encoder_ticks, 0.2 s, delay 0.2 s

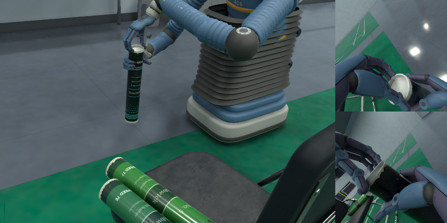R joints 35 34 -37 116 19 -8 108, 688 -7 499, 17 98 7, 99 -17 -4, 62, tips 11 6 145, 23 85 141, 7 81 142, -9 87 138. L joints 99 29 -82 121 39 -94 90, 697 -33 566, 3 -6 -100, -100 -5 -3, 69, tips 15 1 142, 23 -83 142, 5 -83 143, -10 -78 138. Torso joints 51. Camera 1385 1251 1080, -49 -71 -50, -84 53 7
2447,2437,1622,3369,2264,1953,3279,62,11,6,145,23,85,141,7,81,142,-9,87,138,3177,2377,1113,3421,2488,974,3072,69,15,1,142,23,-83,142,5,-83,143,-10,-78,138,51

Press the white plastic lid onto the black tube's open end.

2445,2436,1625,3375,2261,1943,3278,47,13,17,146,22,72,140,7,78,141,-9,84,138,3182,2378,1102,3421,2477,981,3078,49,16,-17,146,21,-73,141,6,-77,142,-10,-79,138,51
